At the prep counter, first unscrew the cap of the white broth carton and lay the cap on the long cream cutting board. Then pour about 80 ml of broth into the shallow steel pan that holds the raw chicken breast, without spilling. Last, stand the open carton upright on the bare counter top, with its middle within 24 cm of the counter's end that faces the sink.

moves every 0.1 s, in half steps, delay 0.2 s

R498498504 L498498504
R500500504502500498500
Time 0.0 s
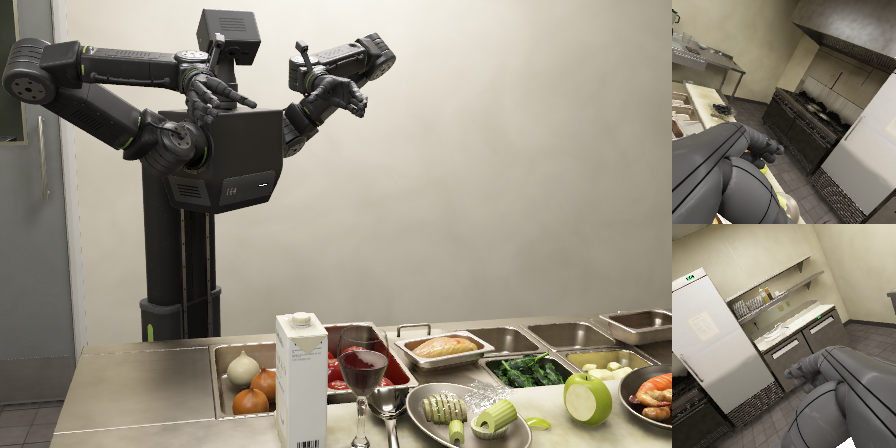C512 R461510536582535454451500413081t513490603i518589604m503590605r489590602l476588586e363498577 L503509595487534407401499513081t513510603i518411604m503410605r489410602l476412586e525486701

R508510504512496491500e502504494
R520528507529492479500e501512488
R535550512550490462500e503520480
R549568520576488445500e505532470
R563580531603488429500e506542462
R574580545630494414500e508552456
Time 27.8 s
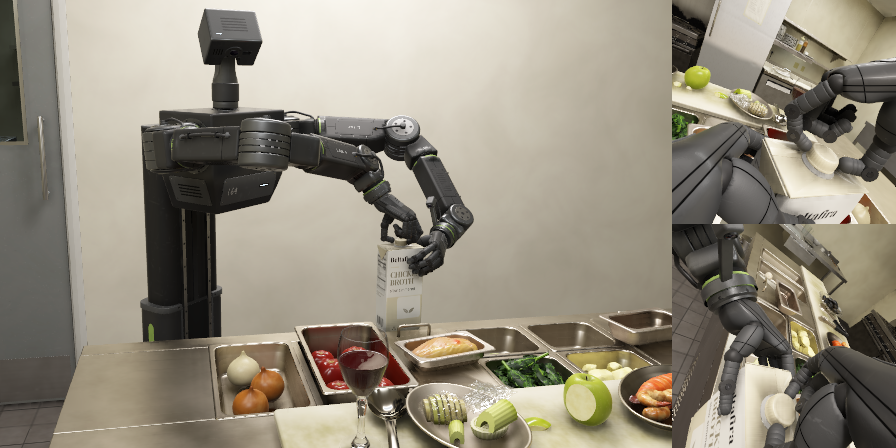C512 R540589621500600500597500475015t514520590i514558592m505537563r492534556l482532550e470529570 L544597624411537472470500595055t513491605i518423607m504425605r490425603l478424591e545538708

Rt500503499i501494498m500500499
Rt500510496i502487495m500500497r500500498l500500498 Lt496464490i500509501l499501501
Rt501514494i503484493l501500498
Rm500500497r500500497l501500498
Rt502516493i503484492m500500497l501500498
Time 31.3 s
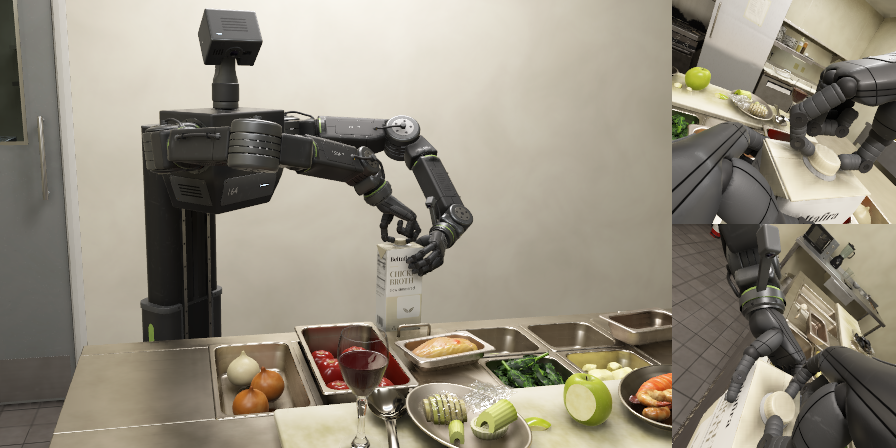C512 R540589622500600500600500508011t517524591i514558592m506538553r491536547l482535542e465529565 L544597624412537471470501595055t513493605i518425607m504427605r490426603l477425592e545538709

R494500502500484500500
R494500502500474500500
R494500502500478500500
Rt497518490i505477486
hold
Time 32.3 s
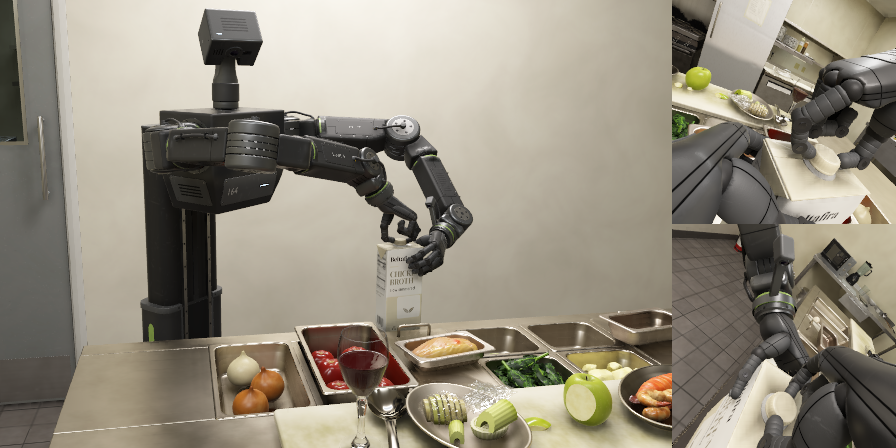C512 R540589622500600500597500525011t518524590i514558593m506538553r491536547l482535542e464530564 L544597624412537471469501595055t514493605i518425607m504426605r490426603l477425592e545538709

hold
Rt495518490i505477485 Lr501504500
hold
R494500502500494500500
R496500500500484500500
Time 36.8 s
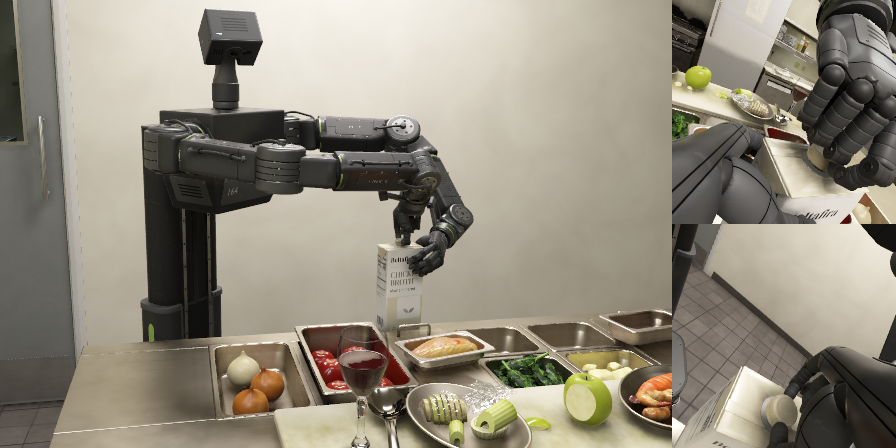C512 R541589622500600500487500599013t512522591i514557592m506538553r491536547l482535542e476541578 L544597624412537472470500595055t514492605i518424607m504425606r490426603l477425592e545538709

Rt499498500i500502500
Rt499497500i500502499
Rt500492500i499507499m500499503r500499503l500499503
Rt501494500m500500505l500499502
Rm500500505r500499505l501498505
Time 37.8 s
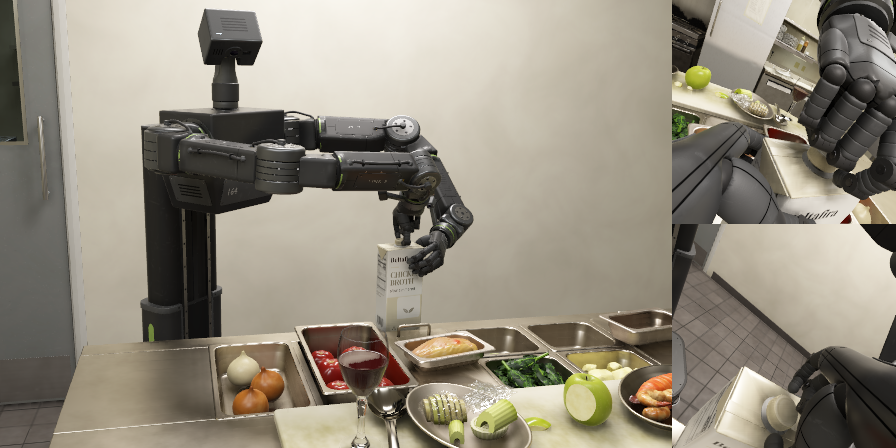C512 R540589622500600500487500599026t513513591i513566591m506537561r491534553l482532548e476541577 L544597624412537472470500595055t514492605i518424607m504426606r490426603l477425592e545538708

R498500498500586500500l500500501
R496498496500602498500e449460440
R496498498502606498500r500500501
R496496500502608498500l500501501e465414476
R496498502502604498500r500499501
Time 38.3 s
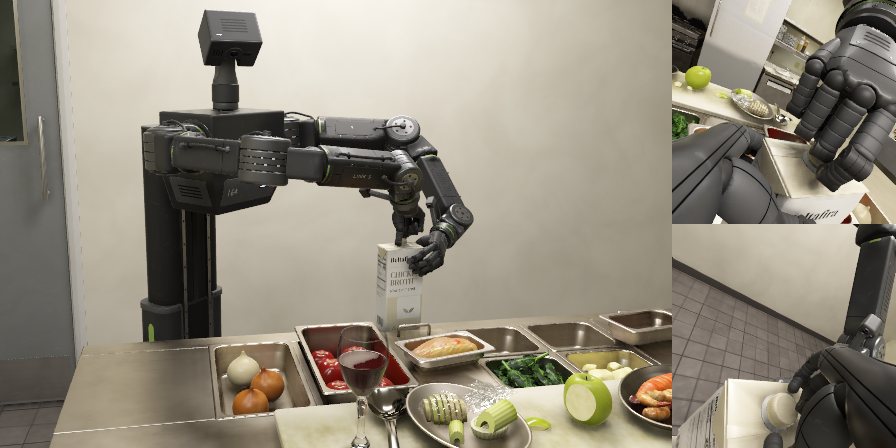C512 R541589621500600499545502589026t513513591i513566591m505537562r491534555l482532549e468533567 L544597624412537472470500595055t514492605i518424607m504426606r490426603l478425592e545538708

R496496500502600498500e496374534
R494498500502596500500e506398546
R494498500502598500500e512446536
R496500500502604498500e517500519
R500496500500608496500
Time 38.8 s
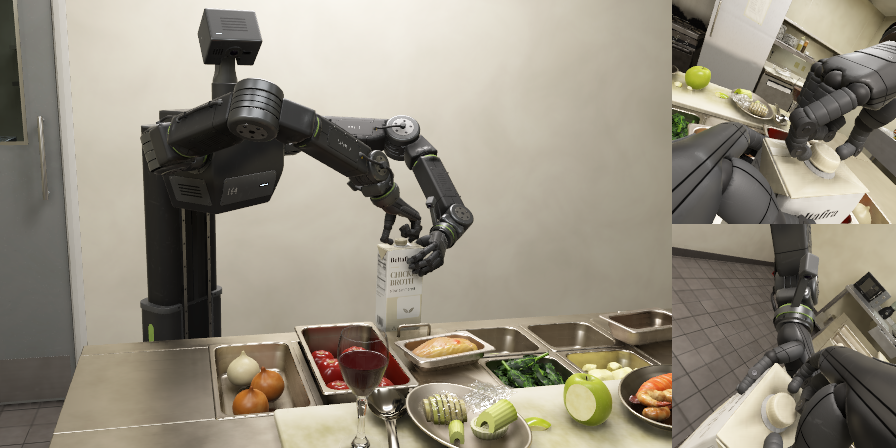C512 R540589622498600499595502532026t513513591i513566591m505537562r491533556l482533550e466511572 L544597624412537472470500595055t514492605i518424607m504426606r490426603l478425592e545538708

R500496500500608496500
R500496500500608498500
R498498502498608500500e549498572
R498500502498610500500e550494584
R496500502498608500500
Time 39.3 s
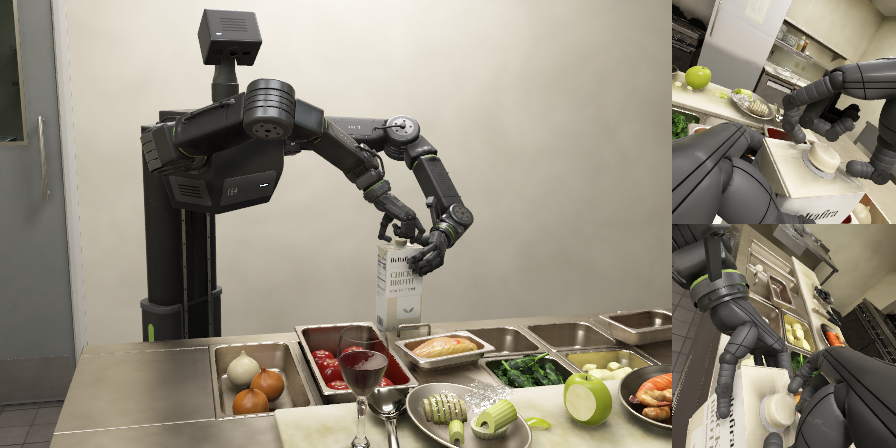C512 R540589621500600501588501452026t513513591i513566591m505537562r491533556l482533550e473513580 L544597624412537472470500595055t514492605i518424607m504426606r490426603l478425592e545538708

R494500502498608500500e542496594
R494500502498608502500e535478617
R494500500498608502500e528468637
R496496504500594500500e520476625
R498494504500560500500
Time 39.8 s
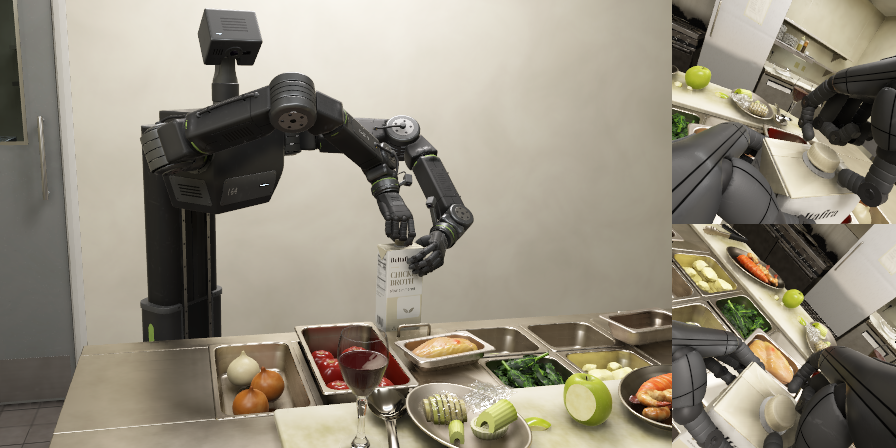C512 R540589621500600500524500403026t513513591i513566591m505537562r491533556l482533550e481509603 L544597624412537472470500595055t514492605i518424607m504426606r490426603l478425592e545538708

hold
hold
hold
hold
R496500502
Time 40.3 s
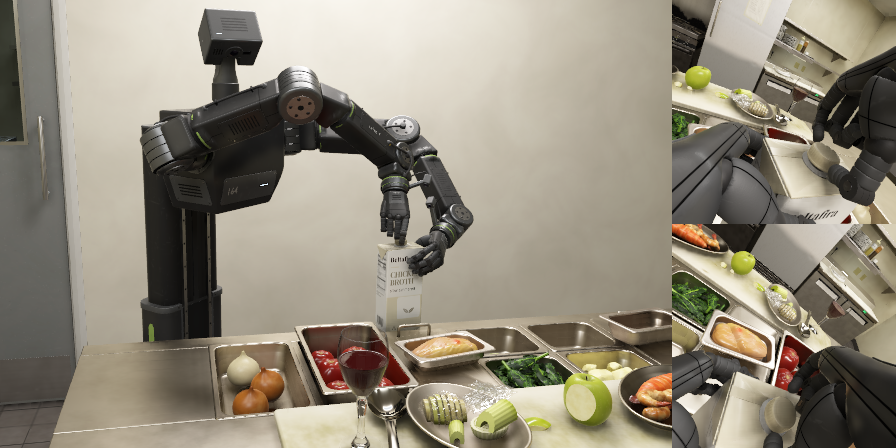C512 R540589622500600500498500400026t513513591i513566591m505537562r491533556l482533550e483508613 L544597624412537472470500595055t514492605i518424607m504426606r490426603l478425592e545538708

Rt500501500i500499500
Rt501505500i501495501
Lt497463491l499501500
Ri500495500
Rt500501500i500495500
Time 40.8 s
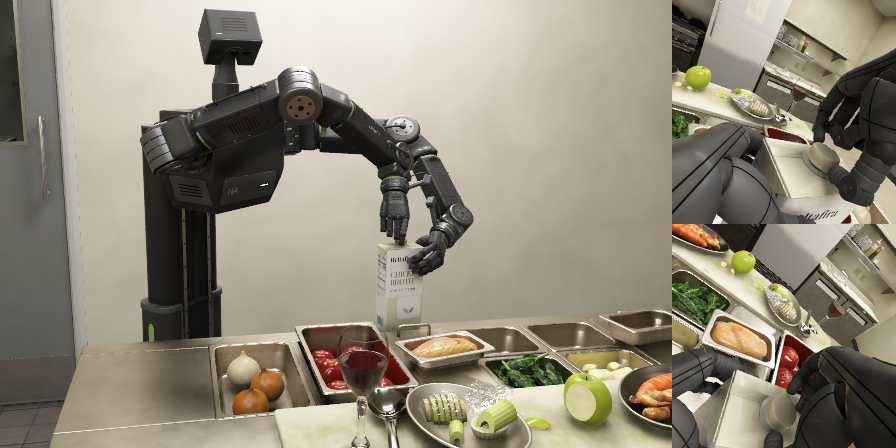C512 R540589622500600500498500400020t514517591i514562592m505537562r491533556l482533550e483508613 L544597624412537472470500595055t514492605i518424607m504426606r490426603l477425592e545538708

Rt500501500i500495500
Rt500502500i501495500
Rt501504500i501495500
Ri500500499
Rt500502499i500496498r500500499l500500499
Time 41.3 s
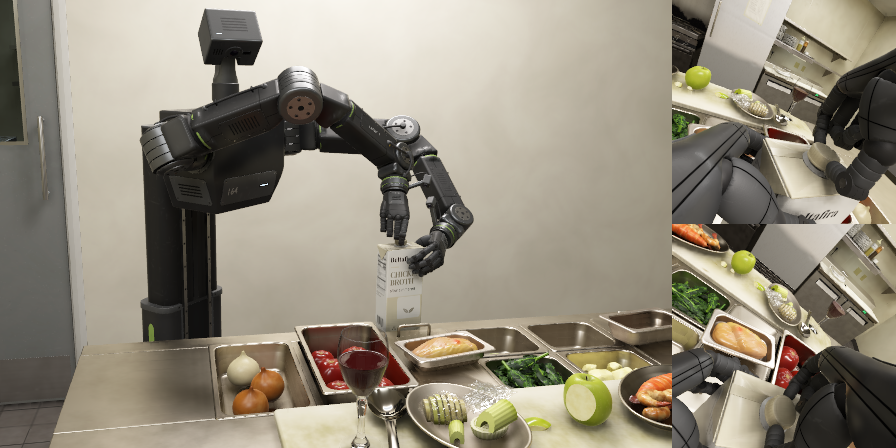C512 R540589622500600500498500400014t514519591i515556592m505537562r491533556l482533550e483508613 L544597624412537472470500595055t514492605i518424607m504426606r490426603l477425592e545538708

Rt500507497i501491496m501500497r500500498l500500498
Rt500512496i502487494r500500497l501500498
Rt501511496m500500497l501500498
Rt501513496i503486494m500500497r500500498l501500498
Rt501513495r500500498
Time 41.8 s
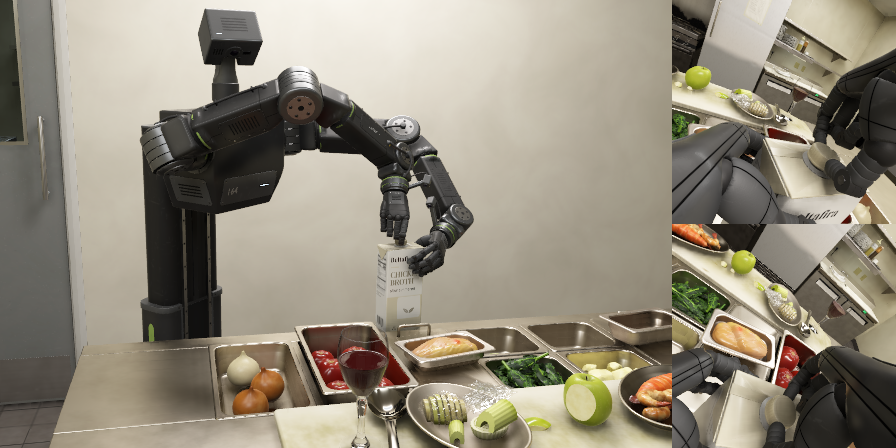C512 R540589622500600500498500400013t514521590i514555592m505537559r491533553l482533548e483508613 L544597624412537472470500595055t514492605i518424607m504426606r490426603l477425592e545538708

Rm500500497r500500498l500500498
Ri501486493r500500498
hold
Rm500500498r500500498l500501498
R496500498500478500500
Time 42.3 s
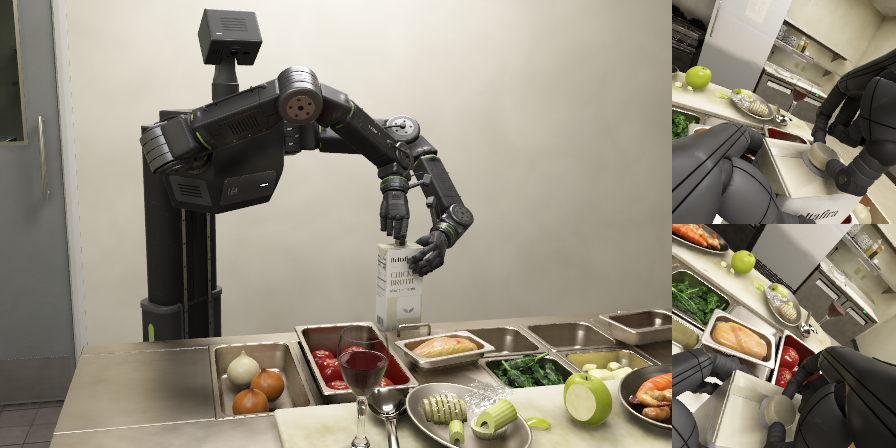C512 R540589622500600500498500400012t514521591i514555592m505537556r492533550l482533546e483508613 L544597624412537472470500595055t514492605i518424607m504426606r490426603l477425592e545538708

R496500498500448500500e490496452
R498500498500424500500m500501498r500501499l500501499e484502421
R498500498500414500500e482516401
R498500498500410500500e479526395
R498500498500410500500e473532395
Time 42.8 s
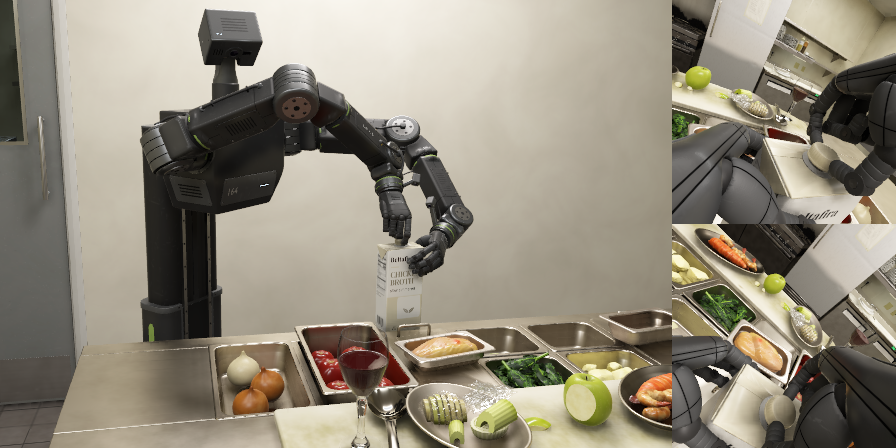C512 R540589622500600500536500407013t515521591i514555592m505538553r492534548l482535544e480507602 L544597624412537472470500595055t514492605i518424607m504426606r490426603l477425592e545538708

R498500500502410498500r500501499l500500499e470530403
R498498500502412498500 Lt497463490l501501500
R498498500500410500500
R498500500500410500500
R498500500500410500500r500501499e461536428
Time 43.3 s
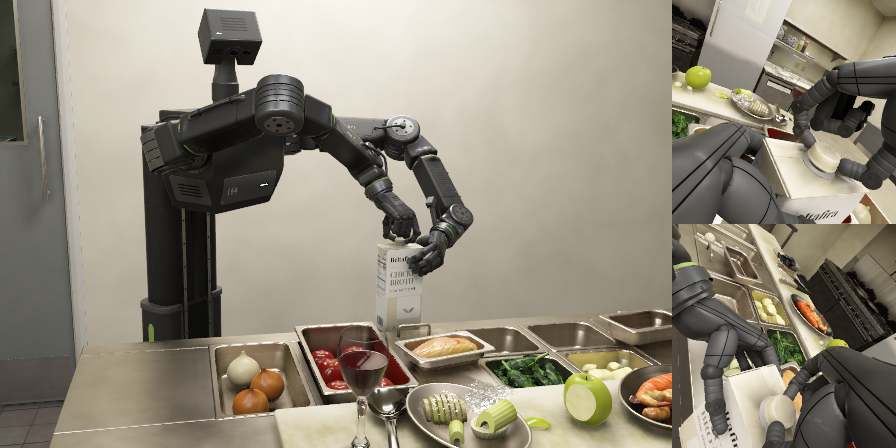C512 R540588622500600500587500451013t514521591i514556592m505538552r492535547l481535543e474512582 L544597624412537472470500595055t514492605i518424607m504426606r490426603l478425592e545538708

R498498498502410500500
R498500498502410500500
R498500498502410500500
R496500498502412500500
R498500500502412498500
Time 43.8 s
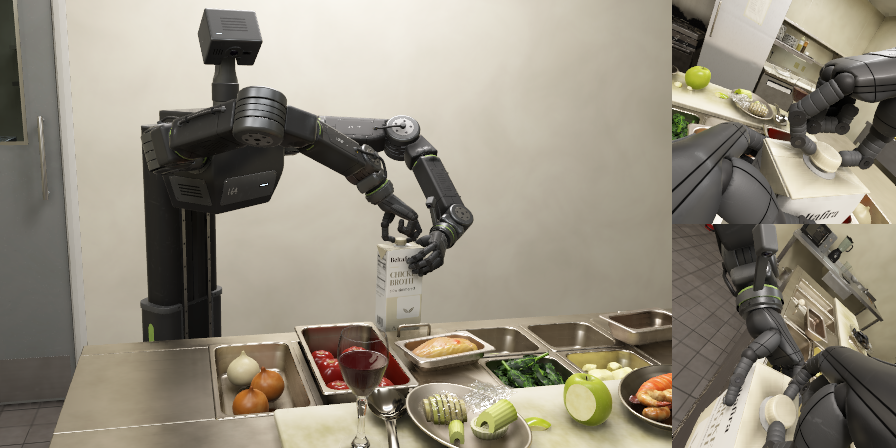C512 R540588622499600499598501519013t514522591i514556592m505538552r492536547l481535542e466517569 L544597624412537472470500595055t514492605i518424607m504426606r490426603l478425592e545538708

R498498500502412498500
R498498498502410498500
R498498498502410500500
R498498500502410500500e523574513
R498498502502410500500
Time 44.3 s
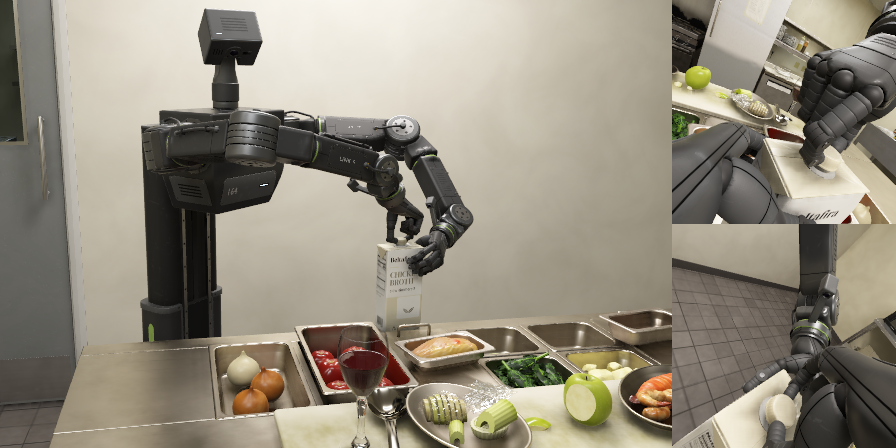C512 R541588622499600499565501576012t514522591i514556592m505538552r492536547l481535542e465530565 L544597624412537472470500595055t514492605i518424607m504426606r490426603l478425592e545538708

R496498502502410498500e544540542
R498498500502410500500
R496498500502410500500e555508568
R496496500500432500500 Ll499501500
R498494500500462498500
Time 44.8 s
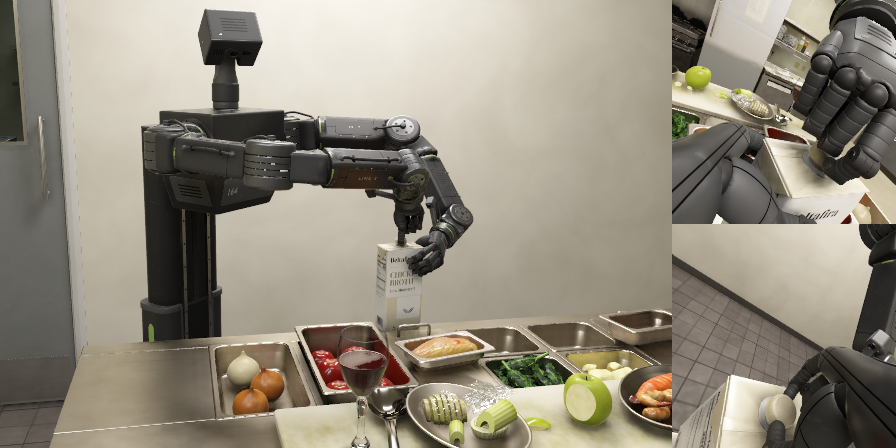C512 R540588622499600500494500600012t514522591i514556592m505538552r492536547l481535542e474539574 L544597624412537472470500595055t514492605i518424607m504426606r490426603l478425592e545538709

R498494500
hold
hold
hold
R498488500e502488504 Le500504496
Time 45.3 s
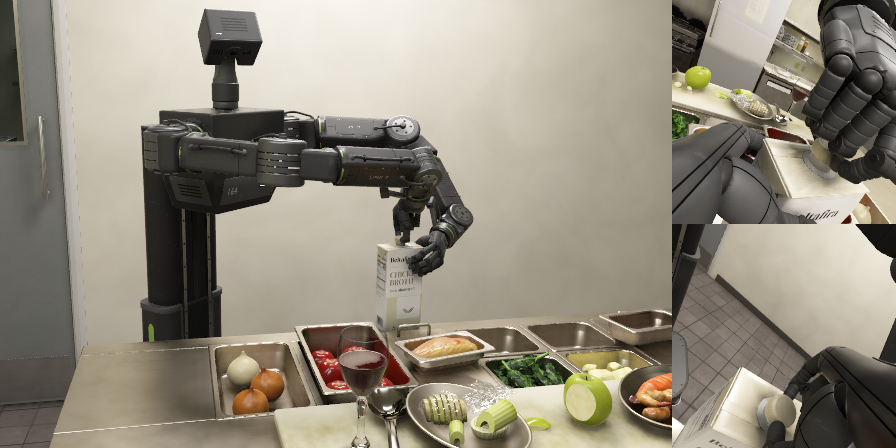C512 R541587622500600500484500599012t514522591i514556592m505538552r492536547l481535542e477538578 L544597624412537472470500595055t514492605i518424607m504426606r490426603l477425592e545538708

R496476498500502500500
R494464490500506500500
R487460479500516500500
R476472453500534500500
R465488430500552500500e428482419
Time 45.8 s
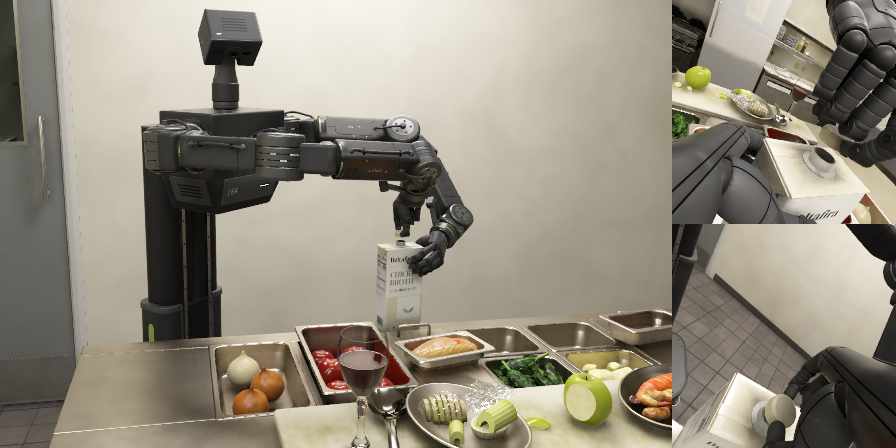C512 R540582621500600500488500599012t514522591i514556592m505538552r492536547l481535542e475534576 L544597624412537472470500595055t514492605i518424607m504426606r490426603l477425592e545538708

R456502412500562500500e414484412
R452506408500566500500e404486416
R452508408502566500500e401484426
R452508410502566500500
R454508410502566500500
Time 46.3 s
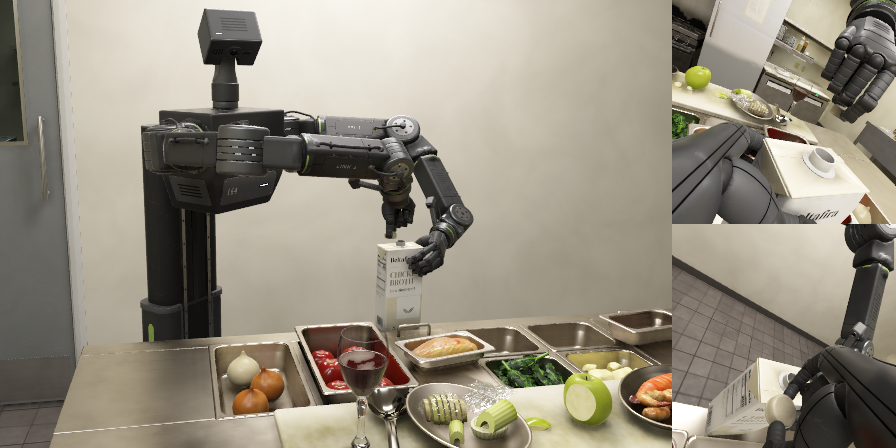C512 R532582602501600500533500594012t514522591i514556592m505538552r492536547l481535542e456530557 L544597624412537472470500595055t514492605i518424607m504426606r490426603l477425592e545538708

R454508408500566502500
R456512408500566502500
R456514406500566502500e417482474
R456518406500568500500
R456520404500568500500
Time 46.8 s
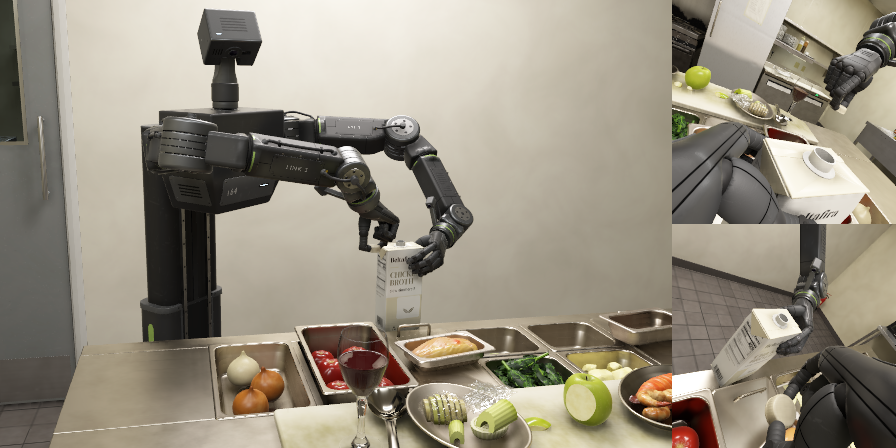C512 R522584581500600500575500566012t514522591i514556592m505538552r492536547l481535542e435527547 L544597624412537472470500595055t514492605i518424607m504426606r490426603l477425592e545538708

R458526402500566500500
R457530400500566500500e442494493
R457536398498566500500e450504494
R459540396498568500500e452516494
R459544392498568502500
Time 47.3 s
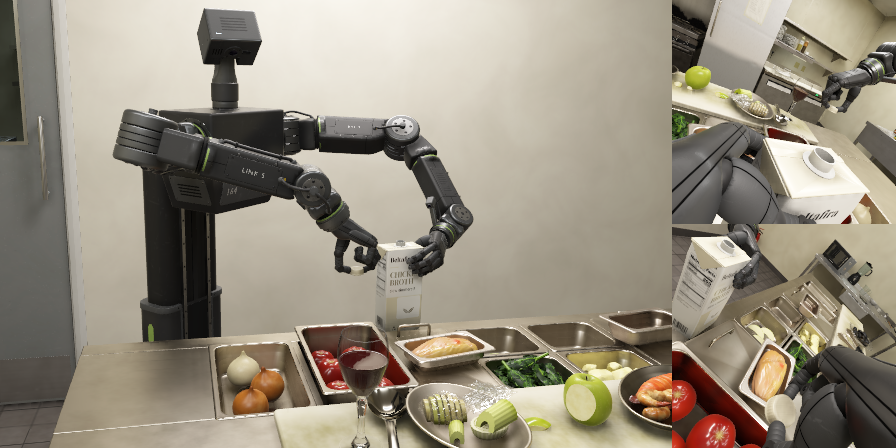C512 R513591559500600501598500519012t514522591i514556592m505538552r492536547l481535542e419525544 L544597624412537472470500595055t514492605i518424607m504426606r490426603l477425592e545538708

R461548392498566502500
R461550390498566500500e476538495 Lt496463490l501502500
R461552392498566500500
R461552390498566500500
R461552390498566500500t500511495i503485492
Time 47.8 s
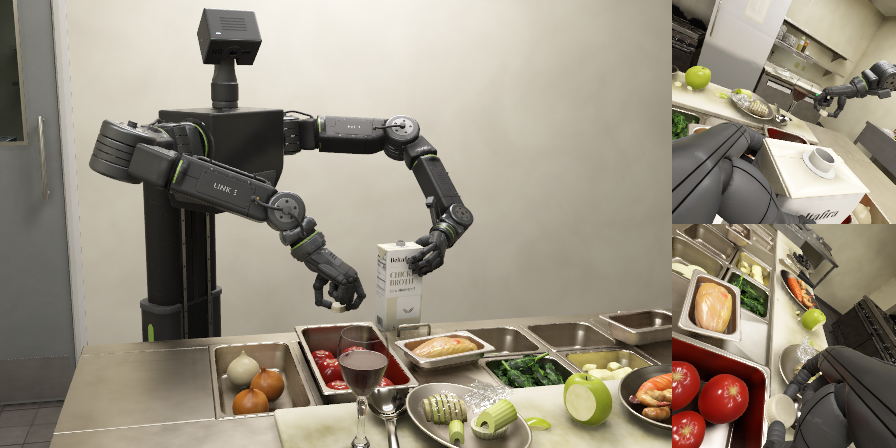C512 R504601534500600501595500468012t514522591i514556592m505538552r492536547l481535542e411532543 L544597624412537472470500595055t514492605i518424607m504426606r490426603l478426592e545537708

R461552390498566500500
R463556394498566502500
R470568403498558502500e538528500
R476582419498546500500e548536502
R486584445496528500500e546538504
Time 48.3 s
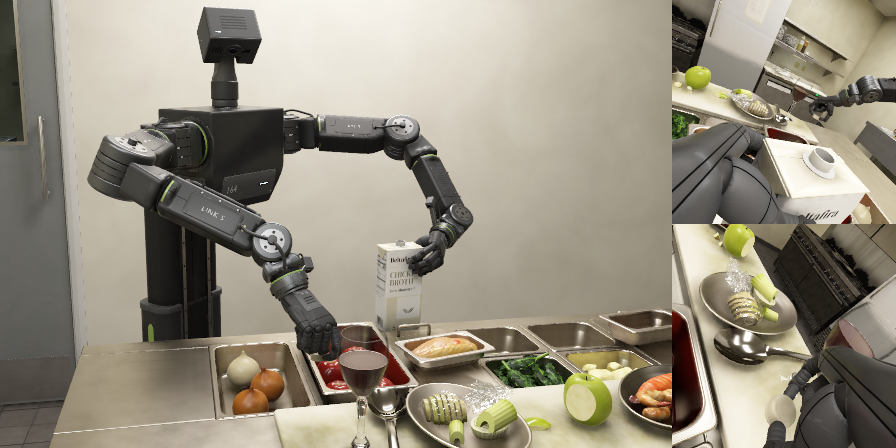C512 R496614510500600502568501427013t514522591i514556592m505538552r492536547l481535542e413538543 L544597624412538472470500595055t514492605i518424607m504426606r490426603l478426592e545538708

R495578468e542538506
R501564486
R504548494
R502532498
R500520498
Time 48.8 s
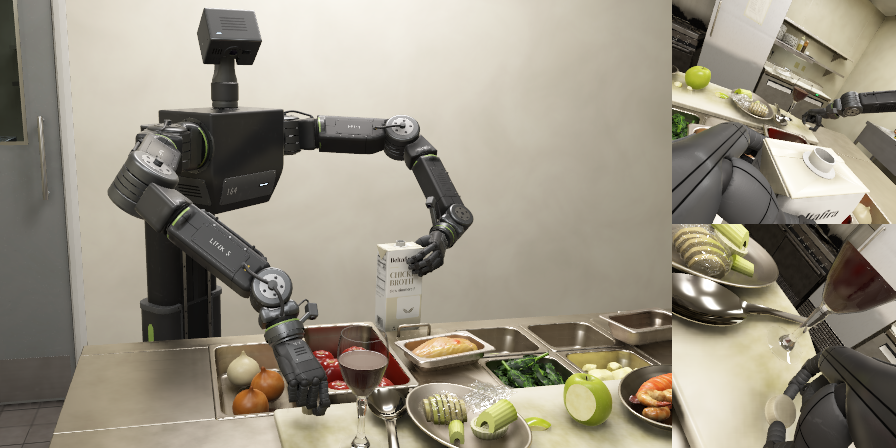C512 R495630502500600500559500419013t514522591i514556592m505538552r492536547l481535542e421546544 L544597624412538472470500595055t514492605i518424607m504426606r490426603l478426592e545538708

R500510500500502500500
hold
hold
hold
hold
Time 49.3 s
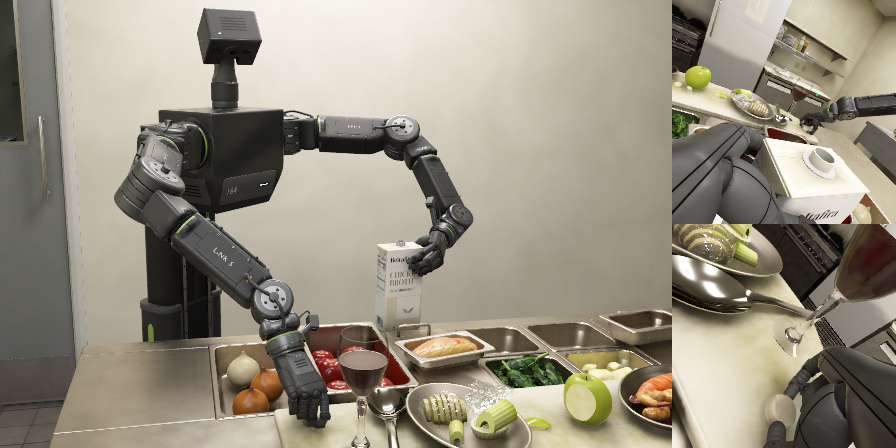C512 R495633501500600500558500419013t514522591i514556592m505538552r492536547l481535542e423548544 L544597624412537472470500595055t514492605i518424607m504426606r490426603l478426592e545538708

Ll499502501
R500498504
hold
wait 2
Rt500506498i501492497
Rt500501500i500499500
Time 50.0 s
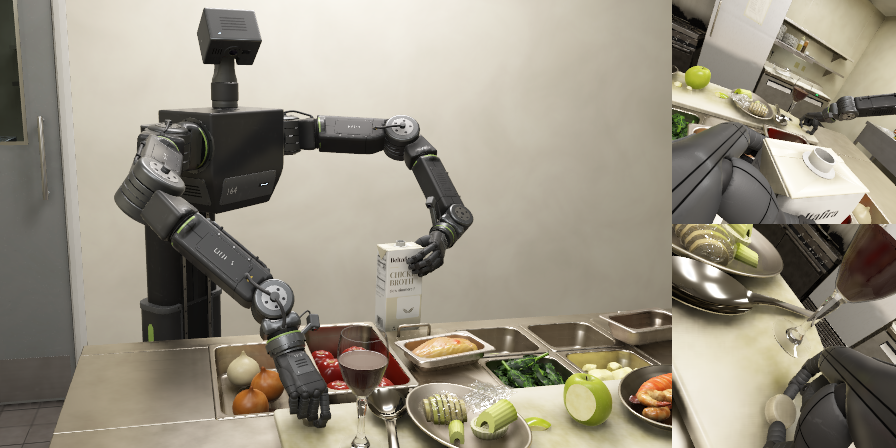C512 R495633502500600500558500419013t514522591i514556592m505538552r492536547l481535542e423548544 L544597624412537472470500595055t514492605i518424607m504426606r490426603l477426592e545538708

Rt500499500i500501500
Rt500498500i500502500
Rt500497500i500502499
Rt500497500i500502499
Rt499492500i499508499m500499504r500499501l500499503
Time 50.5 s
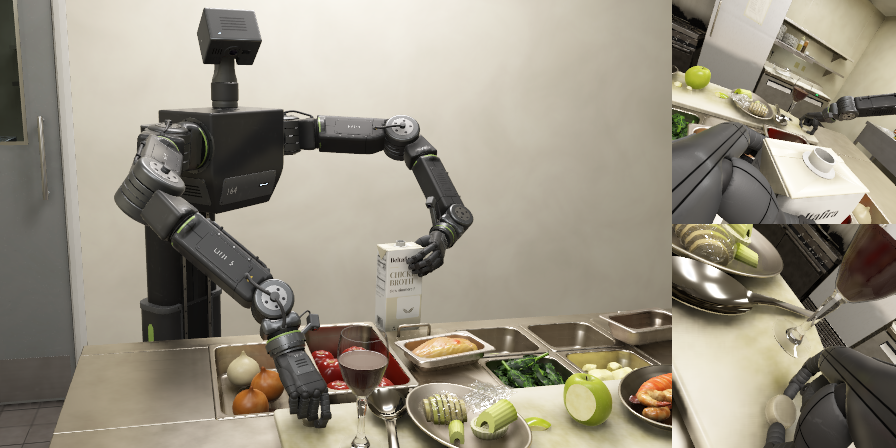C512 R495633502500600500558500419016t514520591i514558593m505538552r492536547l481535542e423547544 L544597624412537472470500595055t514492605i518424607m504426606r490426603l477426592e545538708

Rt499490501i499511500m500498506r500498505
Rt498493500i499509500m500498506r500499504l501499505
Rt499497500m500500505r500499506l501500503
Rt500499500m500501504l500500502
Rr500500504l500500501
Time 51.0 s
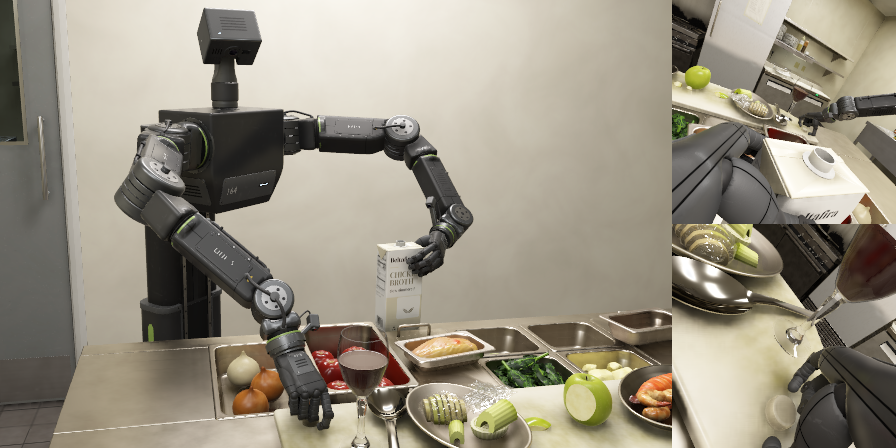C512 R495633502500600500558500419030t512509591i513569592m505536559r492534551l482534547e423548544 L544597624412537472470500595055t514492605i518424607m504426606r490426603l477426592e545538708

Rr500500502l500500501
Rl501499502
R500488504 Li500509501l501502500
R500472504
R501448516502500496500
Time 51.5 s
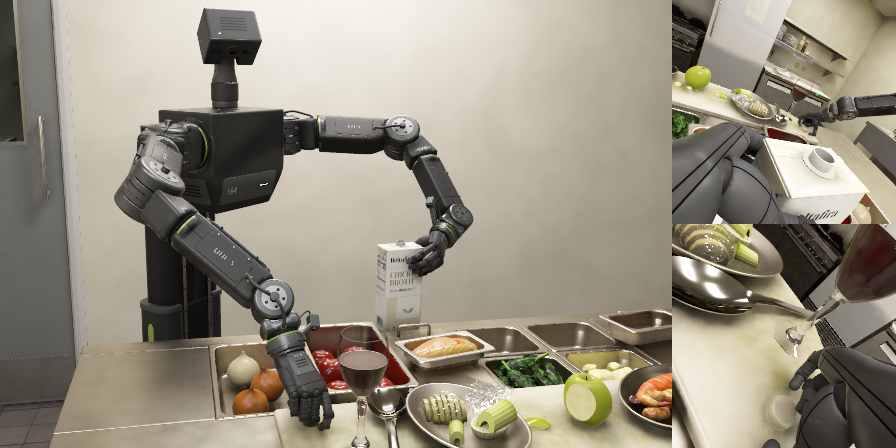C512 R495633502500600500558500419032t512509592i513570592m505537562r492533555l482533549e423547544 L544597624412537472470500595055t514492605i518424607m504426606r490426603l477426592e545538708

R504428538506502490500 Ll500499500
R507420566509502482500
R510426592513504475500e442472497
R513436608517504471500 Ll500503501
R515444615519504471500
